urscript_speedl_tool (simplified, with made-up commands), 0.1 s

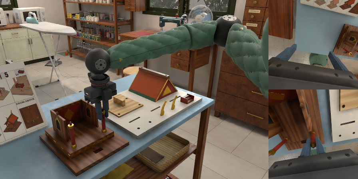R -122 434 740, 1 100 -1, 72 0 70, 18. L -449 271 493, 0 100 0, 74 0 67, 110. Camera 548, 0 41 91, 100 1 0

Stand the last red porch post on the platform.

right: speedl(in_tool([0.001, 0.000, -0.028, 0.00, 0.00, 0.00]), a=5)
right: rq_move(255)
left: speedl(in_tool([0.005, 0.001, 0.004, 0.00, 0.00, 0.00]), a=5)
left: rq_move(0)
